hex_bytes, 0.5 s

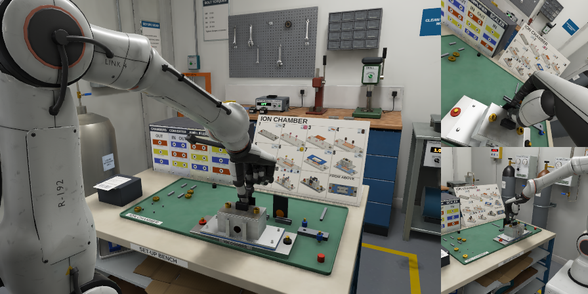R 66 379 817, 3 100 6, 50 -7 86, 0, tips 22 55 176, 24 80 178, 9 64 89, -14 61 80, -31 59 72. Base. Camera 491, -1 27 96, 100 3 0

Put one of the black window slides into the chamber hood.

7EA8187728037FE81DFA47FF7AD8077F681C80180180080E8008008007F980080E800800800
